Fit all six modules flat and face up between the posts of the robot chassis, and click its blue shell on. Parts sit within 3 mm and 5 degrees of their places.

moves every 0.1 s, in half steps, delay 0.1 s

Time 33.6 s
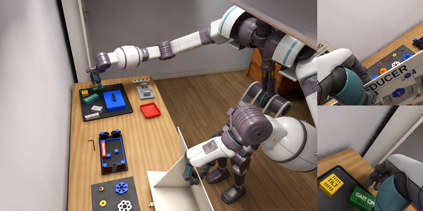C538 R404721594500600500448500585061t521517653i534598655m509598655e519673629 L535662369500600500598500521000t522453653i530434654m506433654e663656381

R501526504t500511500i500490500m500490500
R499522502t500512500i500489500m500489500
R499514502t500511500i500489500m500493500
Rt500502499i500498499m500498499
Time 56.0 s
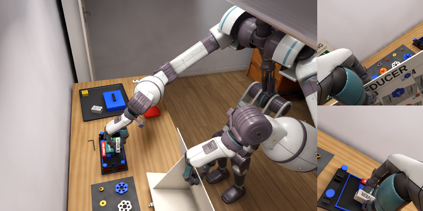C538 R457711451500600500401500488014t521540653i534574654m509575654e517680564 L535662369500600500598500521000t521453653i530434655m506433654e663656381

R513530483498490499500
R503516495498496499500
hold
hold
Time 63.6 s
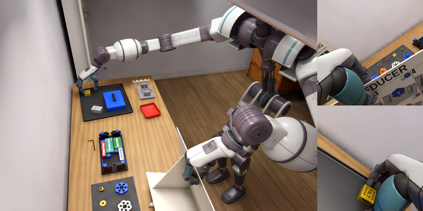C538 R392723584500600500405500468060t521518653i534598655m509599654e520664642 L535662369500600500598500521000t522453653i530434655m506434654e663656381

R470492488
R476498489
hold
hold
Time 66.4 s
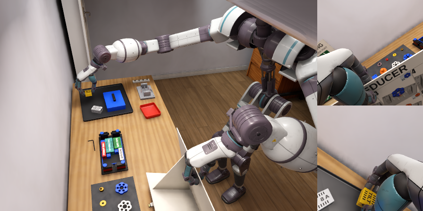C538 R399709555500600500404500471034t521531653i534585655m509585654e516663634 L535662369500600500598500521000t522453653i530434655m506434654e663656381

R544500388500502500500
R547502386
R545500386
R544500388500502500500
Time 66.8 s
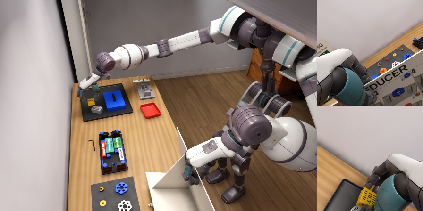C538 R407709536500600500404500472034t521531653i534585655m509585654e514667625 L535662369500600500598500521000t522453653i530434655m506434654e663656381

R544500388e488516435
R544500388e487512430
R544500389500502500500e488512427
R544502388e492514421
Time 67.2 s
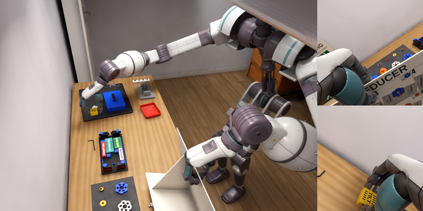C538 R417709510500600500404500473034t521531653i534585655m509585654e512670612 L535662369500600500598500521000t522453653i530434655m506434654e663656381

R544500388502502501500e492512419
R544500388e495510416
R544500389500502500500e498508415
R544500390e500506413
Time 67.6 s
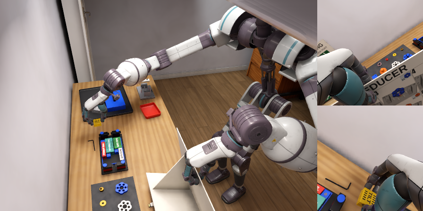C538 R426709488500600500403500475034t521531653i534585655m509585654e510673596 L535662369500600500598500521000t522453653i530434655m506434654e663656381

R544502388500502500500e501504409
R544502388500502500500e504502406 Lm500503499
R544500388e509498405
R544504388500502500500e513498404
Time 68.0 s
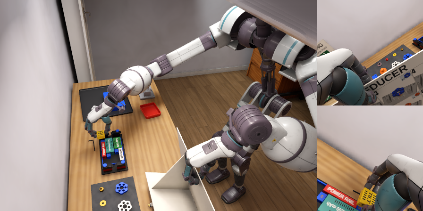C538 R434709468501600500403501476034t521531653i534585655m509585654e511674578 L535662369500600500598500521000t522453653i530434655m506434654e663656381

R543510391e515498405
R542518397499502502500e518498410
R533524416499502502500t502511498
R523532444
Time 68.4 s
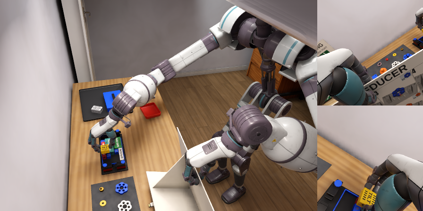C538 R443712443501600500403501477034t521531653i534585655m509585654e514673559 L535662369500600500598500521000t522453653i530434655m506433654e663656381

R511530474
R504518493
hold
hold
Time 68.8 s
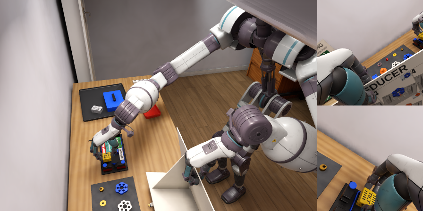C538 R445716438500600500402500478034t522531653i534585655m509585654e517674551 L535662369500600500598500521000t522453653i530434655m506433654e663656381

hold
hold
R502502501500498500500
R501508502
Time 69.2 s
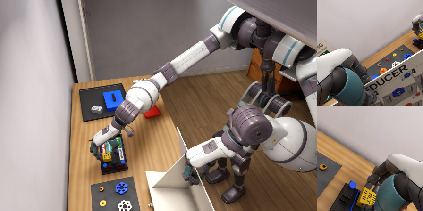C538 R446716438500600500403500478034t522531653i534585655m509585654e517674552 L535662369500600500598500521000t522453653i530434655m506433654e663656381

R501516502
R499520502
R500520500
R500518500
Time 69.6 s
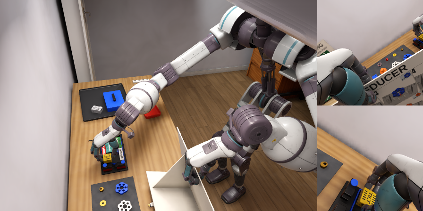C538 R446719438500600500403500477034t522531653i534585655m509585654e517675552 L535662369500600500598500521000t522453653i530434655m506433654e663656381

R500516500
R498512499
R496508499
R498504499
